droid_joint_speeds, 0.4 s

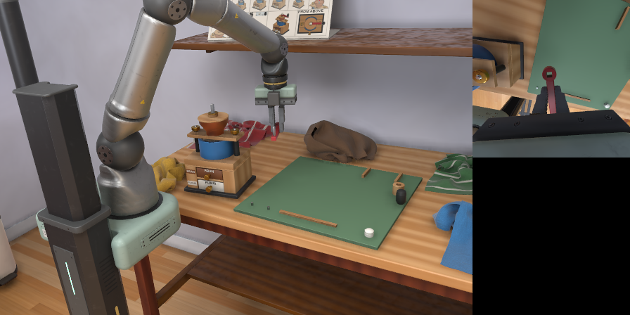R joints 86 25 64 112 -27 60 -28, 403 -248 219, -1 0 -100, 32 -95 0, 13. Torso joints 511. Base. Camera -669 -827 649, 76 52 -39, 53 -84 -8

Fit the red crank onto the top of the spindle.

[0.22, -0.10, 0.42, 0.12, 0.06, 0.06, -0.55, 1.00, 0.000, 0.000, 0.000, 0.000]
